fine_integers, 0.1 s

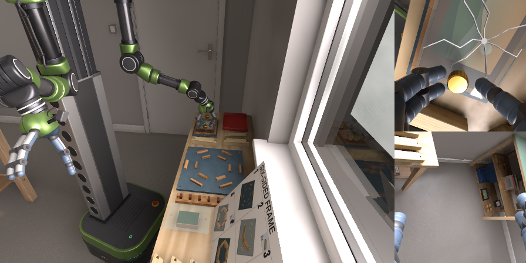R 347 -474 362, 53 -50 -68, 8 -77 63, 126, tips 0 -75 146, 12 74 147, -12 74 147. L 424 359 57, -1 0 -100, 82 57 0, 34, tips 0 26 145, 12 -25 146, -12 -25 147. Base. Camera 835 -691 722, -34 77 -53, 91 41 0
34702,-47357,36184,23945,3422,6541,12610,0,-7487,14558,1151,7370,14671,-1152,7370,14671,42365,35940,5703,-14612,-27760,37,3435,0,2649,14519,1152,-2470,14615,-1152,-2523,14671,0,0,0

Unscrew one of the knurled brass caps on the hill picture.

34700,-47347,36185,23939,3419,6548,12610,0,-7483,14560,1152,7360,14675,-1151,7360,14675,42375,35940,5711,-14696,-27761,29,3426,0,2608,14479,1152,-2400,14610,-1151,-2551,14629,7,4,1
